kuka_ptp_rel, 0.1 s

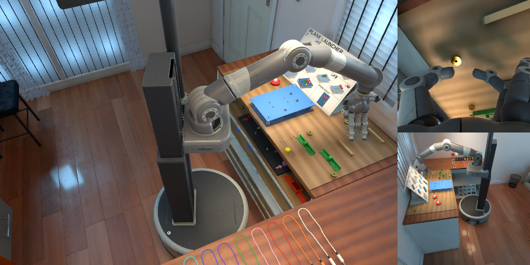R joints -19 64 -14 56 -6 73 74, 766 157 847, -1 0 -100, 3 -100 0, 37, tips 0 -32 158, 30 122 159, 0 29 160, -30 122 159. Torso joints 757. Base. Camera 85 -848 1955, -5 65 -76, 100 1 -5

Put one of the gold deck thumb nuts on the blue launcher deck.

PTP_REL {A1 -0.18, A2 1.35, A3 -0.05, A4 -2.17, A5 -0.26, A6 1.00, A7 0.24}
GRIP(38.2)
